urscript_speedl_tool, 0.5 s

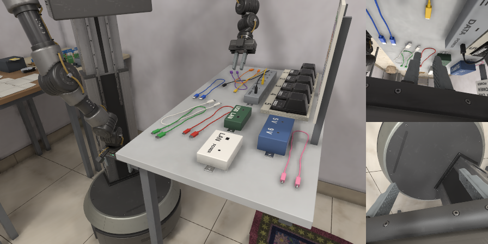R -333 733 912, -5 98 20, -94 -11 32, 110. L 230 320 1063, -28 77 -57, 84 -9 -54, 23. Base. Camera 1239, -2 48 87, 100 4 0

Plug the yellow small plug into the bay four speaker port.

speedl(in_tool([0.000, 0.000, 0.000, 0.00, 0.00, 0.00]), a=5) # right
rq_move(0) # right
speedl(in_tool([0.092, -0.012, 0.096, -0.01, -0.12, -0.19]), a=5) # left
rq_move(202) # left
set_base([0.000, 0.000, 0.000])
